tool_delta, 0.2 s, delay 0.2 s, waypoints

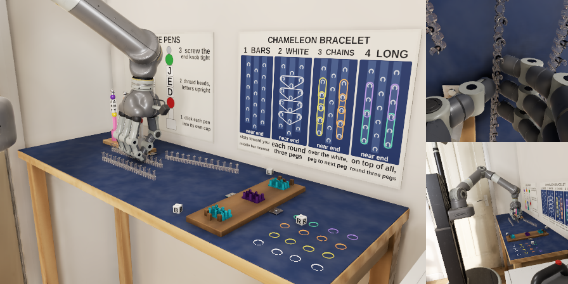R -207 307 1040, -10 99 3, -68 -5 -73, 3, tips 0 -14 176, 30 11 178, 0 13 178, -30 11 178. Base. Camera 336, 0 26 97, 100 0 0

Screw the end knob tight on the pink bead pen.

R500506500500500500497t500505498i500499499m500496499r500498499 B500500499
